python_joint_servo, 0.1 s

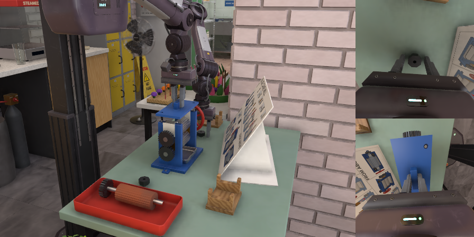R joints 90 9 -114 95 -66 -2 80, 410 7 216, 0 0 -100, -100 -9 0, 15. L joints 60 41 -112 81 -44 -16 45, 400 238 15, 1 0 -100, 99 11 1, 53. Torso joints 925. Base. Camera 908 -932 552, -44 83 -35, 88 47 0
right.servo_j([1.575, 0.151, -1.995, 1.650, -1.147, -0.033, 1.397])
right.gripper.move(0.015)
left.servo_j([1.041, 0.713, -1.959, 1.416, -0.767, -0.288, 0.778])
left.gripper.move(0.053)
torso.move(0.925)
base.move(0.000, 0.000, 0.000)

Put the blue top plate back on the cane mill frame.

right.servo_j([1.570, 0.149, -1.997, 1.646, -1.145, -0.035, 1.395])
right.gripper.move(0.000)
